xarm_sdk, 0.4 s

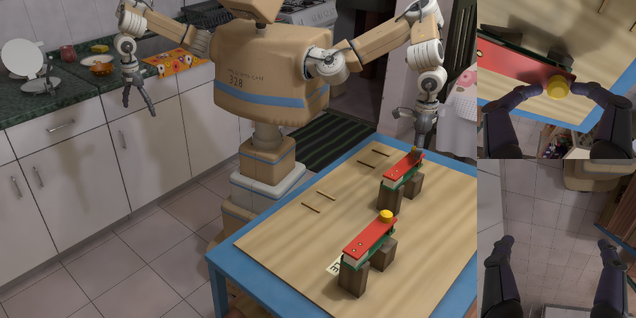R 371 -311 1016, 0 0 -100, 0 100 0, 126, tips 0 -74 146, 0 74 147. L 85 591 958, -1 0 -100, -97 -26 1, 37, tips 0 27 130, 0 -26 130. Base. Camera 1193 785 1630, -66 -52 -55, -59 81 -6
right.set_servo_cartesian([370.6, -311.3, 1016.4, -180.0, -0.1, 180.0])
right.set_gripper_position(850)
right.move_thumb(0.0, -74.4, 146.1)
right.move_index(0.0, 73.6, 146.7)
left.set_servo_cartesian([85.1, 591.4, 958.3, 179.7, 0.2, -74.9])
left.set_gripper_position(249)
left.move_thumb(0.0, 27.2, 129.9)
left.move_index(0.0, -26.4, 130.4)
base.move(0.0, 0.0, 0.0)

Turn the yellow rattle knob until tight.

right.set_servo_cartesian([370.4, -311.2, 1016.5, -180.0, -0.1, 179.9])
left.set_servo_cartesian([84.8, 591.1, 958.2, 180.0, 0.2, -46.4])
left.set_gripper_position(172)
left.move_thumb(0.0, 21.2, 129.9)
left.move_index(0.0, -21.4, 130.4)
base.move(0.2, 0.2, 0.0)
